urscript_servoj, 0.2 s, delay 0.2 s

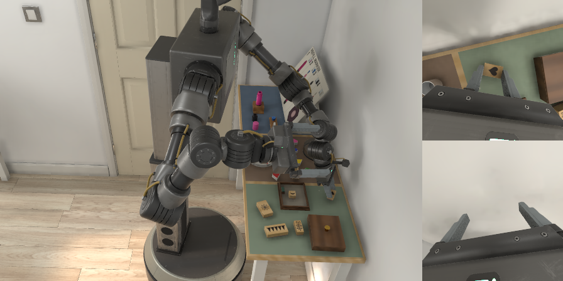R joints -9 65 69 128 -67 7 -59, 436 -499 615, 93 35 -12, 28 -87 -40, 110. L joints 55 -7 -82 50 -45 -44 -75, 592 -65 42, 40 -11 -91, -27 -96 -1, 40. Torso joints 909. Base. Camera 315 -1300 1285, -14 75 -65, 98 21 3
servoj([-0.1611, 1.1417, 1.2006, 2.2261, -1.1753, 0.1222, -1.0213]) # right
rq_move(0) # right
servoj([0.9534, -0.1185, -1.4386, 0.8654, -0.7877, -0.7671, -1.3036]) # left
rq_move(163) # left
set_torso([0.909])
set_base([0.000, 0.000, 0.0000])

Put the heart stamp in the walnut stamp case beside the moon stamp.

servoj([-0.1613, 1.1408, 1.2006, 2.2271, -1.1754, 0.1218, -1.0215]) # right
servoj([0.9642, -0.0369, -1.4022, 1.0882, -0.9103, -0.8034, -1.3115]) # left
rq_move(186) # left
set_base([0.000, 0.000, 0.0004])
